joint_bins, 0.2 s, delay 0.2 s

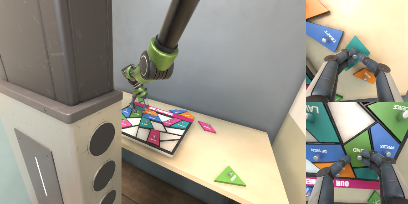R joints -52 27 52 -29 -105 -52, 424 136 846, -3 2 -100, -21 98 3, 25, tips 0 -23 146, 12 18 147, -12 19 146. L joints 26 -7 99 -32 -66 -124, 400 434 856, 0 0 -100, 26 96 0, 1, tips 0 9 145, 12 -8 147, -12 -10 147. Torso joints 744. Base. Camera -284 -296 1267, 83 40 -40, 46 -88 8

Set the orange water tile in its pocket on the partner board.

139 119 147 116 138 94 44 128 128 128 128 128 128 128 128 128 112 118 142 135 131 116 0 128 128 128 128 128 128 128 128 128 128 128 128 128
